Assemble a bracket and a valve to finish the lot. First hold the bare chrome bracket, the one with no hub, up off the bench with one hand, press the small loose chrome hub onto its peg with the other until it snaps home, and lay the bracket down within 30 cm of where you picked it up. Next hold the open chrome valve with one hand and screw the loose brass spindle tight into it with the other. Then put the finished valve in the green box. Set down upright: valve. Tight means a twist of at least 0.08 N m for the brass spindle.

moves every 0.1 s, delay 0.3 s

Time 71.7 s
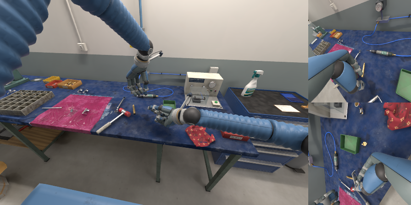C537 R496627399415509551528591531002t526555698i529594700m511572601r482569590e635576302 L474602425514598488577481439024t526450698i537400700m508400700r478400694e450474320

R496500503502486478500 L486490504
R496501503502486478500t503520494e475461521
R496501503502486478500e473465520
R495501503502486478500e471469519 L499498499501500501500
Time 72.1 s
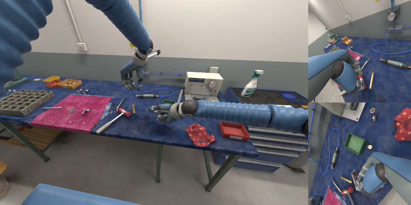C537 R495629399412529538543582538002t526555697i530594700m511572601r482569590e631561309 L463596429502600498582497443024t526450698i537400700m508400700r478400694e457473317

R494501502502486478500
R494501502502486478500t503518495i502480493
R494501502502487478500t503519494i502479492
R493502502502487478500t503520494i503478492
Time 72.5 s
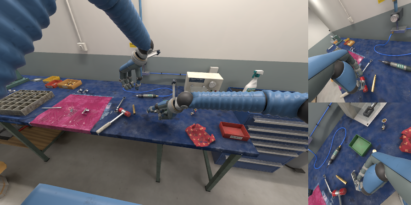C537 R495631400416548525554570547002t526555697i530594700m511572601r482569590e623550314 L462596429500600499583500444024t526450698i537400700m508400700r478400694e458473316

R493501503502487478500
R493501502502486478500t504521494
R493502502502486478500
R493502502503486479500
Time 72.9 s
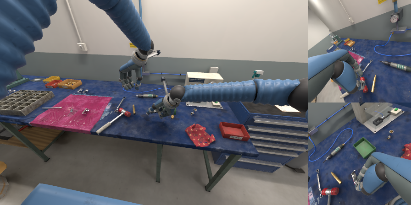C537 R493633400426566514561556557002t526555698i529594700m511572601r482569590e613542319 L462596429500600500583500444024t526450698i537400700m508400700r478400694e458473316

R492502501503486479500
R492502501503486479500
R492502501503486479500e455492510
R492503501503487478500e453495509
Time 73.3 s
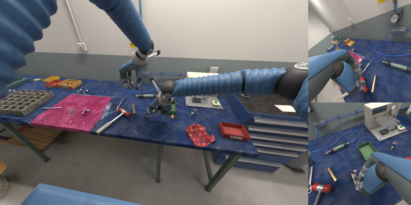C537 R492635401442581505562540567002t526555698i529594700m511572601r482569590e601535323 L462596429500600500583500444024t526450698i537400700m508400700r478400694e458473316

R492503500503486479500e454497508
R492504500503486479500
R492504500503486479500
R492504500503486479500
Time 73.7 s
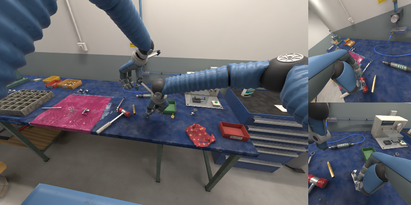C537 R491637401461592500558525577002t526555698i529594700m511572601r482569590e588531325 L462596429500600500583500444024t526450698i537400700m508400700r478400694e459473316

R492505500503487480500
R492506500503488482500
R495510499503491485500
R496513499502493490500
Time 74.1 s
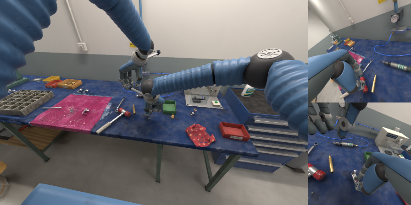C537 R489640401483599497550511586002t526555698i529594700m511572601r482569590e574528326 L462596429500600500583500444024t526450698i537400700m508400700r478400694e459473316

R499518498
R500519499501498498500
R501515498
hold
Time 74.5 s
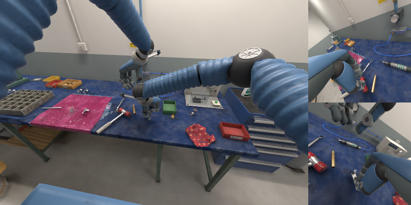C537 R489644402500600498541502591002t526555698i529594700m511572601r482569590e566529326 L463596429500600500583500444024t526450698i537400700m508400700r478400694e459473316

hold
L500498498
hold
hold
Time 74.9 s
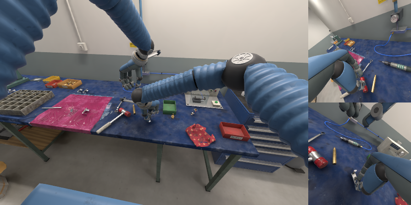C537 R489649402501600499540501591002t526555698i529594700m511572601r482569590e564532326 L463596429500600500583500444024t526450698i537400700m508400700r478400694e459473316

hold
hold
R501497499 L502499498
R502497499
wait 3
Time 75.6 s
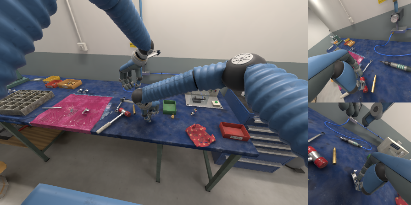C537 R489649402501600499540501591002t526555698i529594700m511572601r482569590e565532326 L462596429500600500583500444024t526450698i537400700m508400700r478400694e459473316

hold
R500503498
R500507498
R501510498
R501508499
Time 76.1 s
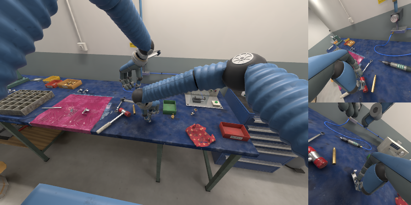C537 R489648402501600499540501591002t526555698i529594700m511572601r482569590e565531326 L463596429500600500583500444024t526450698i537400700m508400700r478400694e459473316

R501505499
R501503499
hold
hold
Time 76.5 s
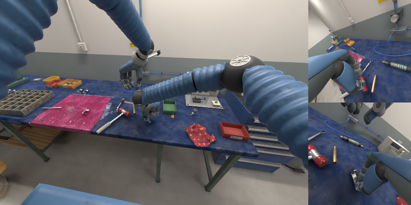C537 R489652402501600499540501591002t526555698i529594700m511572601r482569590e564534327 L463596429500600500583500444024t526450698i537400700m508400700r478400694e459473316

hold
hold
Lt500502500i500497501m500499500
Lt500516503i501480504m500489502r500507496
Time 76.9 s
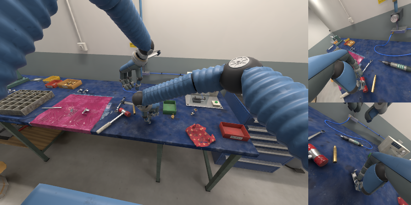C537 R489653402501600499540501591002t526555698i529594700m511572601r482569590e564534327 L463596429500600500583500444024t526450698i537400700m508400700r478400694e459473316

Lt500539503i503457504m500467504r502529474
Lt501550500i503452500m502455503r503537444
Lt501547496i503457495m503455500r503526432
Li502475494m503470497r502507450
Lt500515497m502479496r500496473
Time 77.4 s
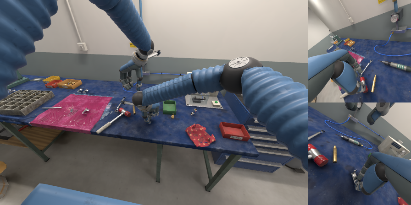C537 R489653402500600499540501591002t526555698i529594700m511572601r482569590e564534327 L463596429500600500583500444081t526478702i539366704m507377703r480423675e459473316

Lr500497488
Li501494498
Lr500500498
hold
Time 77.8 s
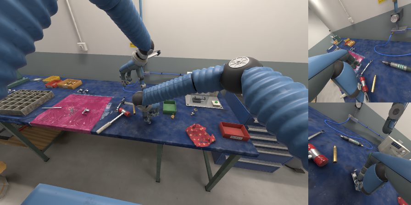C537 R489653402501600499540501591002t526555698i529594700m511572601r482569590e564534327 L463596429500600500583500444153t527516697i541339701m511335700r482436610e459473316

Rt504517495i503483495 Lt499490502i500501500m500503500
Rt501507498i501494498 Lt499482502i500510500m500512500
Rt500499500i500501500 Lt500484501
Rt500498500i500502500 Lt500489500i500505498m500512500
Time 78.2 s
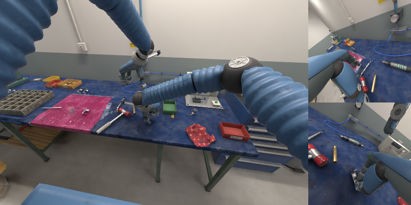C537 R489653402501600499540501591002t526555698i529594700m511572601r482569590e564534327 L463596429500600500583500444154t527517696i542337700m511332700r482436607e459473316

Rt500497500i499502500 Lt500490500i500508499m500512500
Rt500496500i499503500 Lt500488500i500511500m500512500
Rt500489500i498511499m500501505r500497507 Lt500489500i500512500m500512500
Rt500489500i498512499m500500507r500496510 Lt500490500i500512500m500512500
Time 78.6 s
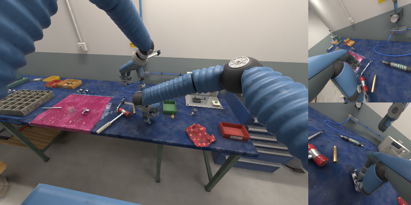C537 R489653402501600499540501591006t526552698i529596701m511572601r482569590e564534327 L463596429500600500583500444124t526498698i541348700m511347700r482436607e459473316

Ri499509500m499498513r500496511 Lt500491500i500511500m500512500
Rm499499507r500499509 Lt500492500i500512500m500512500
Ri500501500m499502505r500500506 Lt500492500i500512500m500512500
Rm500500504 Lt500492500i500512500m500512500
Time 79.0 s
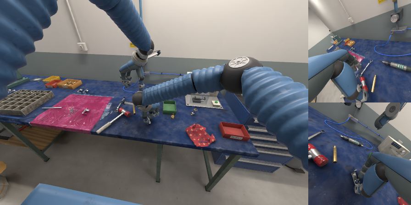C537 R489653402501600499540501591022t526542698i528607700m511572607r482565598e564534327 L463596429500600500583500444094t526484698i541364700m511363700r482436607e459473316

Rm500500504r500500502 Lt500492500i500512500m500512500
Rm500500503 Lt500491500i500512500m500512500
Rm500500503 Lt500491500i500512500m500512500
Lt500490500i500505500m500506500
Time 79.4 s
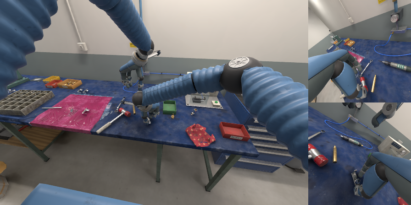C537 R489653402501600499540501591024t526540698i528610700m511571616r482565606e564534327 L463596429500600500583500444068t526473698i541380700m511379700r482436607e459473316

Rm500499502 Lt500489500i500505500m500505500
Lt500495499i500504499m500504499r500500499
Li500503500m500503500r500500499
Lt500496499i500502499m500502499
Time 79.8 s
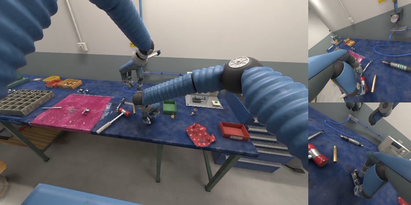C537 R489653402501600499540501591024t526540698i528610700m511570619r482564606e564534327 L463596429500600500583500444044t526462698i541392700m511392700r482436607e459473316

Lt501486497i500505499m500505498r500499496
Lt500501500i501500500m500501500r500500501
Lt500497500i500502500m500502500r500500499
Lt499506502i500497501m500497501r500500503
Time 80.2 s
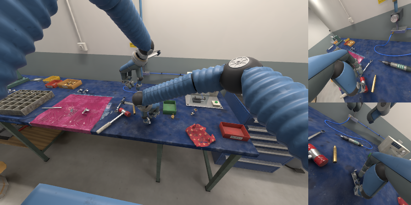C537 R489653402501600499540501591024t526540698i528610700m511570620r482564606e564534327 L463596429500600500583500444034t527456697i541396699m511396699r482435606e459473316

Lr500500501
hold
hold
R501496498
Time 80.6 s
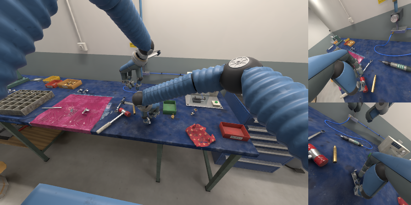C537 R489653402501600499540501591024t526540698i528610700m511570620r482564606e564534327 L463596429500600500583500444031t527454698i541396699m511396699r482435606e459473316

R501492498
R501482498
R501472499
R505463500
R510459500500499502500
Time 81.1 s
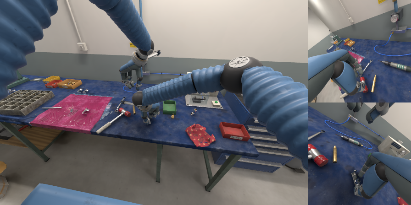C537 R489652402501600499540501591024t526540698i528610700m511570620r482564606e564533327 L463596429500600500583500444034t526455698i542395700m511395699r482435606e459473316

R524460502501498505500
R538463505502497509500e559484495
R554467508502496512500e580488491
R564470510503495515500e594493485
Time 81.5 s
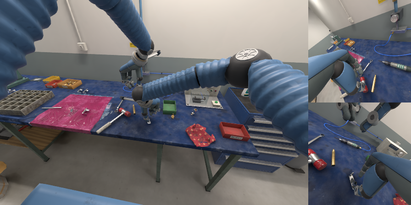C537 R490642402500600500540500592024t526540698i528610700m511570620r482564607e569525326 L463596429500600500583500444035t526455698i542395700m511395699r482435606e459473316

R570472510503494516500e600497478 L502498498
R572473510503494517500e600503472 L503498498
R573474510503494517500 L511499496
R573474510503495517500 L521499494500499500500
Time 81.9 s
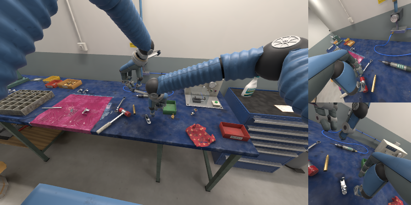C537 R505632405488599503536502593024t526540698i528610700m511570620r482564607e595520321 L463596429500600500583500444035t526455698i542395700m511395699r482435606e459473316

R573475511503495517500 L535501490
R572475511503495517500e576517457 L547501487500498500500e527519505
R572475511504495517500e569519456 L556502485500498501500e525521507
R572475511504495517500e561521457 L560503484500498500500e520523511
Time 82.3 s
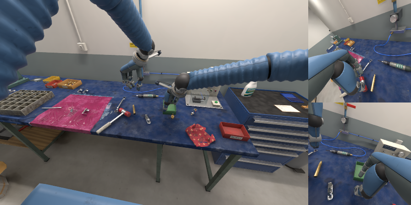C537 R525624409470595505529504596024t526540698i528610700m511570620r482564607e624521310 L466596428500600500583500444035t526455698i542395700m511395699r482435606e461474316

R571475511504495517500e553521458 L560503484500498500500e512525516
R571475512504495517500e546525461 L559504484e508528520
R569475513505495516500e540531465 L558504485500498499500e507530521
R568475513505495516500e535541469 L557503485e508533523
